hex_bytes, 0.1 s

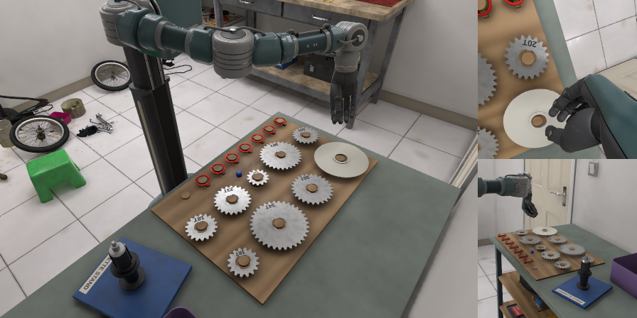R 267 526 747, -7 66 -75, 16 74 65, 12, tips 15 33 124, 21 60 125, 4 61 125, -12 61 122, -28 63 109. Base. Camera 653, -2 67 74, 100 4 0

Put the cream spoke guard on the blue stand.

7CA8798427FB7D87B3DF2800800800800800800800800800800800800800800800800800800
